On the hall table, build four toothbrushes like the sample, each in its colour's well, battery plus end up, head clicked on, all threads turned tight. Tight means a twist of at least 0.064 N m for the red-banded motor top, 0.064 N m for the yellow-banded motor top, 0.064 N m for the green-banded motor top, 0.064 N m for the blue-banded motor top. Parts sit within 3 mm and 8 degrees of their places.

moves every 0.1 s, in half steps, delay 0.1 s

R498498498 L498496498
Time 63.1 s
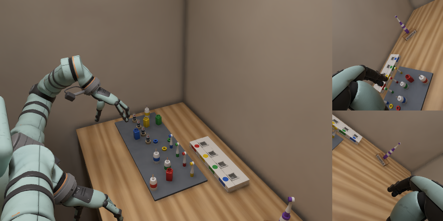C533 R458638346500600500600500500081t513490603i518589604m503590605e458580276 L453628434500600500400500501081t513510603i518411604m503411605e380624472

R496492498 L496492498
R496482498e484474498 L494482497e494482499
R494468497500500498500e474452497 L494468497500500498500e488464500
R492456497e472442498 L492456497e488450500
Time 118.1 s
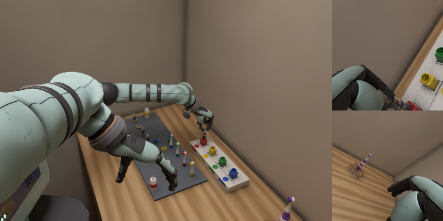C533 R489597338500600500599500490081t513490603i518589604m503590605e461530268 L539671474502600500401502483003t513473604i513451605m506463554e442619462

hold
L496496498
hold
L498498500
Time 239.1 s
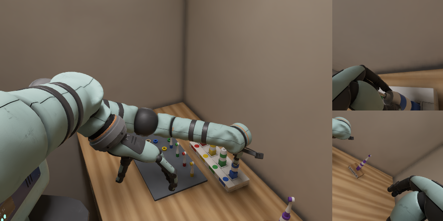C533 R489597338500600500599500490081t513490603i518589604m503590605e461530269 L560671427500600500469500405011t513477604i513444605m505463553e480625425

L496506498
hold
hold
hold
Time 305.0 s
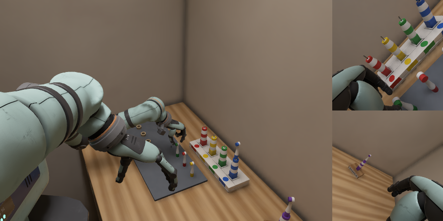C533 R489597338500600500599500490081t513490603i518589604m503590605e461530268 L509677461500600500409500458010t513477604i513445605m505463562e417652441

L496506498t500497500i500505500
Lt500497500i500505500
Li500505500
Lt500497500i501506500
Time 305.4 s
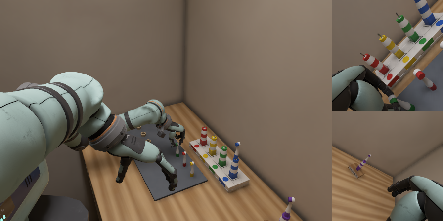C533 R489597338500600500599500490081t513490603i518589604m503590605e461530268 L509678461500600500409500458004t513474604i513450606m505463562e417652440

Lt500498500i500504499
Lt501493498i502508497m500500498
L498494498t501487496i502512495m500500497
L498478498t501487495
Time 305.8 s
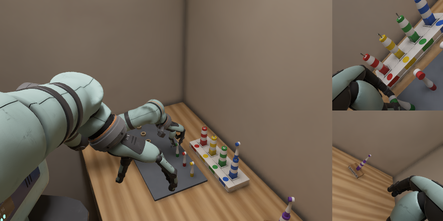C533 R489597338500600500599500490081t513490603i518589604m503590605e461530268 L509678461500600500409500458003t513473604i514452605m505463561e417652440

L500458498t501486495i502513495m500500497e513496506
L504436497e525492511
L511418493m500500497
L524414487
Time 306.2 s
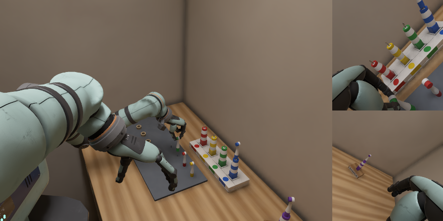C533 R489597338500600500599500490081t513490603i518589604m503590605e461530268 L511665460500600500409500458002t512472604i513452605m506463558e422650443

L539416481
L554426474t502487496m500500498
L566438470
L575454465
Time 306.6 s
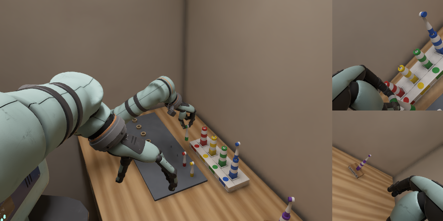C533 R489597338500600500599500490081t513490603i518589604m503590605e461530268 L522650455500600500409500458002t513472604i513452605m506463555e438644446

L579464464m500500498
L581474462
L583482462
L577488463
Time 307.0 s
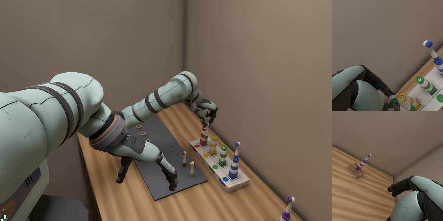C533 R489597338500600500599500490081t513490603i518589604m503590605e461530268 L541645448499600500409499458002t513472604i513452605m506463554e456638442

L567494468
L547500476
L526504485
L511502493
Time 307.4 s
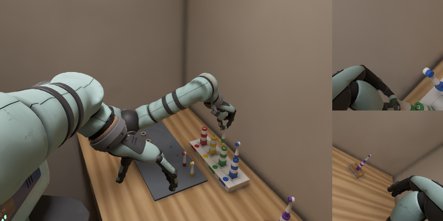C533 R489597337500600500599500490081t513490603i518589604m503590605e461530268 L552645443499600500409500458002t513472604i513452605m506463554e465634437

L500498496
hold
hold
L498502498500496498500
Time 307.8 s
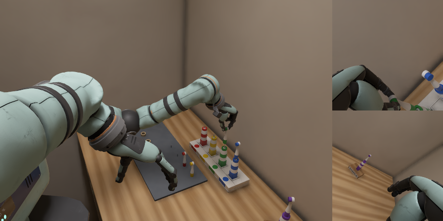C533 R489597338500600500599500490081t513490603i518589604m503590605e461530268 L553645442500600500409500458002t513472604i513452605m506463554e465634437

L498506498500492496500
L498508498
L498510500
hold
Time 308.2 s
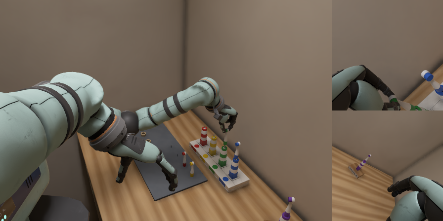C533 R489597337500600500599500490081t513490603i518589604m503590605e461530268 L553648443502600500411502455002t513472604i513452605m506463554e464635437

hold
hold
L496502498500500498500t503480493i503519492m500499499
L496506498t503477490i504522489
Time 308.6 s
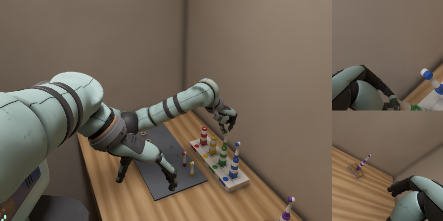C533 R489597337500600500599500490081t513490603i518589604m503590605e461530268 L553648443502600500411502455002t513472604i514452605m506463553e463636437

L498508498i504523489
L498512498t504477490i503523488
L498514498
L498514500
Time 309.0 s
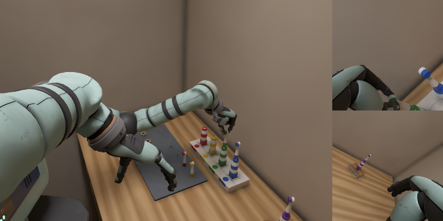C533 R489597337500600500599500490081t513490603i518589604m503590605e461530269 L553650442503600500411503455002t513472604i513452605m506462553e463637437

L498508500
L498506500t503482494i503517493
L498500500t501494498i501506498
L498494500t500501500i499500500
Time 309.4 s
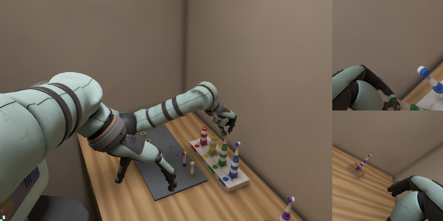C533 R489597337500600500599500490081t513490603i518589604m503590605e461530269 L553650442503600500411503455002t513472604i515452606m506462553e463637437

L500492500i498499500
L498490500t500502500i499499500
L496490498t500502500i500498500
Lt500505500i499493499m500500501
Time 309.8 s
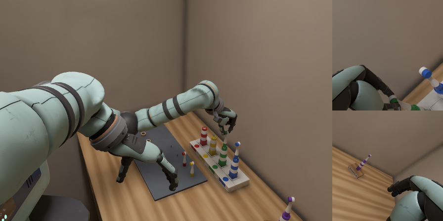C533 R489597338500600500599500490081t513490603i518589604m503590605e461530268 L553649443502600500411502455006t513475604i513450606m506462553e463636437

L496492498t500505500m500499503
Lt500503500m500501504
Li500498500m500501506
Lm500501504
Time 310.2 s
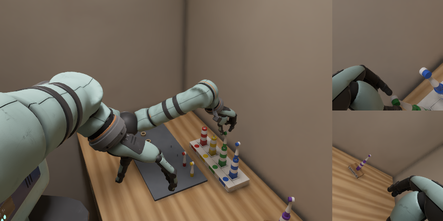C533 R489597337500600500599500490081t513490603i518589604m503590605e461530268 L553649443502600500411502455013t513479604i512443605m506463557e463636437

L498494498i500499500
L493478495m499500502
L481464492
L450474484500502500500m500500502
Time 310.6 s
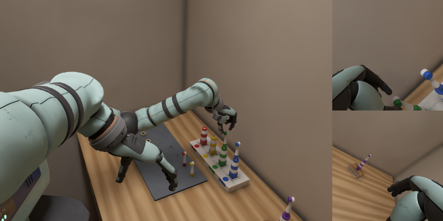C533 R489597338500600500599500490081t513490603i518589604m503590605e461530268 L551645442503600500411503455014t513479604i513442605m505463560e463636437

L421494474m500500502
L405516470500502502500
L405536468500504504500
L417558471500504504500m500500501
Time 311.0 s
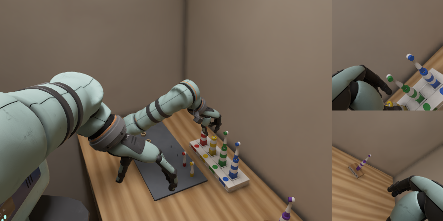C533 R489597338500600500599500490081t513490603i518589604m503590605e461530268 L533649436502600500410502457014t513479604i513442605m505463562e450646437

L434576478500504504500
L456582484
L473578491500502502500
L487562494500502502500
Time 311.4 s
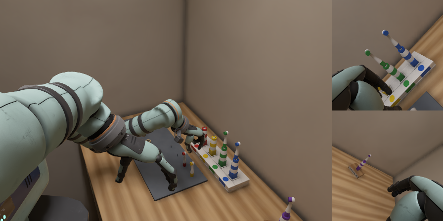C533 R489597338500600500599500490081t513490603i518589604m503590605e461530268 L523666433501600500409501459014t513479604i513442605m505463562e434653436

L494542497
L498520500
L498504500
hold
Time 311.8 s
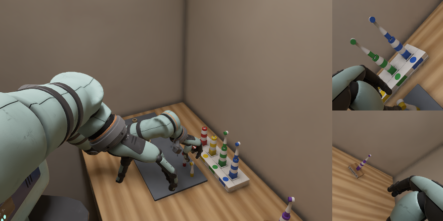C533 R489597338500600500599500490081t513490603i518589604m503590605e461530268 L522672433500600500409500459014t513479604i513442605m505463562e432654436

hold
L496510498500498500500
L498526498t500498500i500502500
L498524500500498500500t500496500i500504500
L498514500
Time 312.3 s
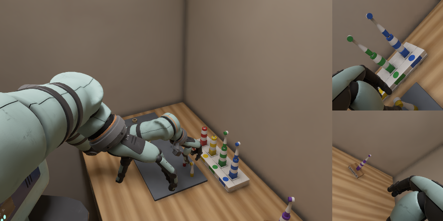C533 R489597338500600500599500490081t513490603i518589604m503590605e461530268 L522676433500600500409500458012t513478604i513443605m505463562e430654435

L498506498t500497500i500504500
Lt500497500i500504500
Lt500497500i500504500
Lt500497500i501504500
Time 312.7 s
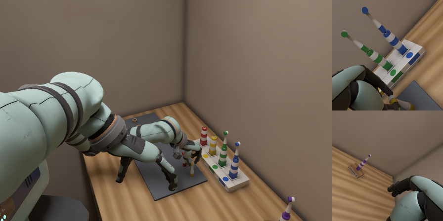C533 R489597338500600500599500490081t513490603i518589604m503590605e461530268 L522678433500600500409500458006t513474604i513448605m505463562e430654435

Lt500497500i501504500
Lt500501500i500501500
L498492498t500496499i500505499m500500499
L498478498t501490497i501509496m500500497
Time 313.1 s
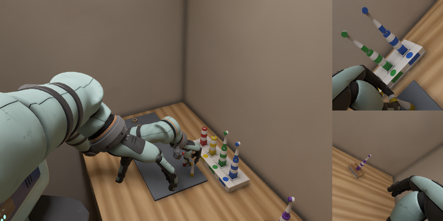C533 R489597338500600500599500490081t513490603i518589604m503590605e461530268 L522678433500600500409500458004t513474604i513450606m505463562e430654435

L498458500t501487495i502512495
L502436502t501488496m500500497
L505420505t501487496i502511496m500500497
L512412516
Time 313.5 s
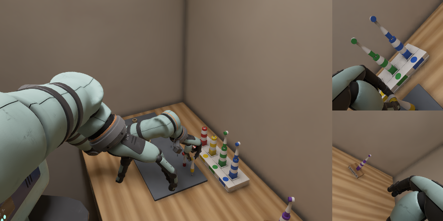C533 R489597338500600500599500490081t513490603i518589604m503590605e461530268 L523668433500600500409500458002t513472604i513451605m505463559e435653436

L521412525m500500497
L534422536i502512496
L544434548
L551452557m500500498
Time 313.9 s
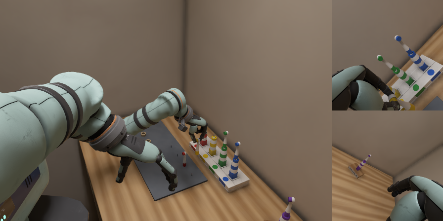C533 R489597337500600500599500490081t513490603i518589604m503590605e461530268 L529651440500600500409500458002t513471604i514451605m505463556e448646439

L555466561
L553478559
L546488554t502488496m500499498
L533496538502502498500
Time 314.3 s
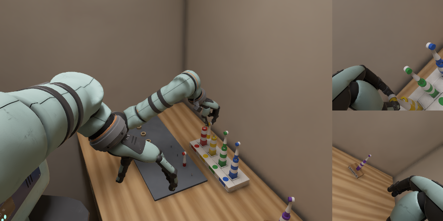C533 R489597338500600500599500490081t513490603i518589604m503590605e461530268 L541645453499600499409499458002t513471604i514451605m505463554e457636443

L519502523
L507504509
hold
hold
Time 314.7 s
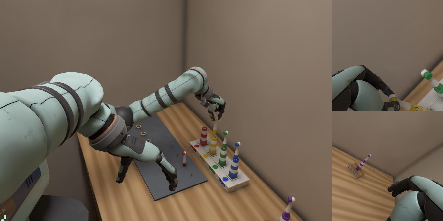C533 R489597338500600500599500490081t513490603i518589604m503590605e461530268 L545646458500600500409500459002t513471604i514451605m505462553e458634443

hold
L496502500500496496500
L496506500501492494500
L498508500
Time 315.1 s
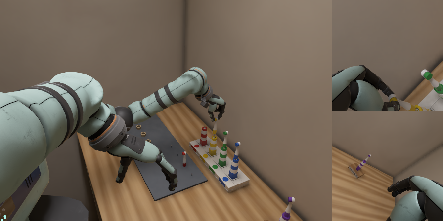C533 R489597337500600500599500490081t513490603i518589604m503590605e461530268 L545646458501600500410502457002t513471604i514451605m505462553e457636443

L498508498
L496504498
hold
L498498498500500498500
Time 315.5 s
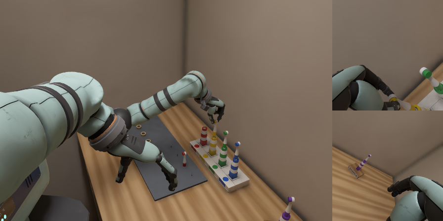C533 R489597338500600500599500490081t513490603i518589604m503590605e461530268 L545648458502600501410502456002t513471604i514451605m505462553e456636443

hold
hold
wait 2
L498500500500500498500t502482493i503518492
L496506500499500496500t503479491i504521490
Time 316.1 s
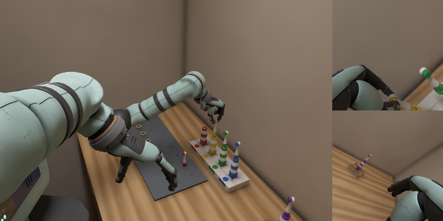C533 R489597337500600500599500490081t513490603i518589604m503590605e461530268 L545648458503600501410503456002t513471604i514451605m505462553e456637443

L496510498t503478491i504522490
L498512498
L498514500
L500514500
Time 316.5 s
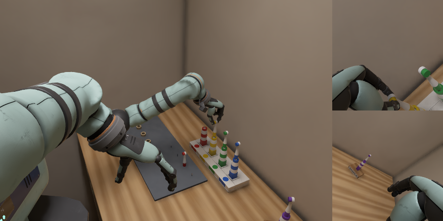C533 R489597337500600500599500490081t513490603i518589604m503590605e461530268 L545650458505600500410504456002t513471604i513451605m505462553e455638443

hold
Lt502483494i503517493
L498502500t501494498i501506498
L498494500t500501500i500499500
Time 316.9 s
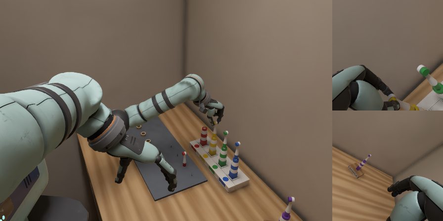C533 R489597337500600500599500490081t513490603i518589604m503590605e461530269 L545650458505600500410505456002t513471604i513451605m505462553e455638443

L498492500t500501500i500499500
L498490498t500502500i500499500
Lt500502500i500498500
L496490498t500505500i500495500m500500501
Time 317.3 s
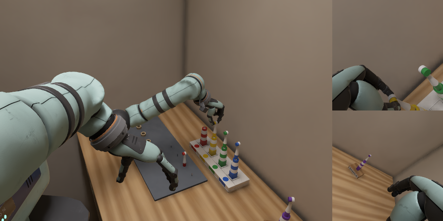C533 R489597338500600500599500490081t513490603i518589604m503590605e461530268 L545650458505600500410504456006t513474604i513449605m505462553e455637443

Lt500505500i500495500m500499503
Lt500503500m500500504
Lm500502506
Li500499500m500501504
